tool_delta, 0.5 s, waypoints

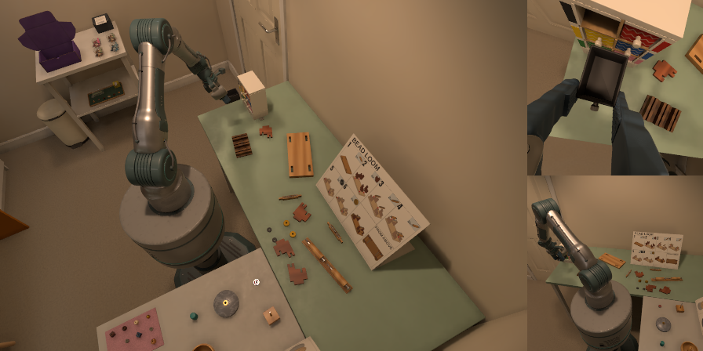R -286 1016 1160, 34 94 7, 40 -8 -91, 55. Base. Camera 1164, -8 82 56, 100 10 0

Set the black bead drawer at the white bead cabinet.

R513475495507504500491 B500500500
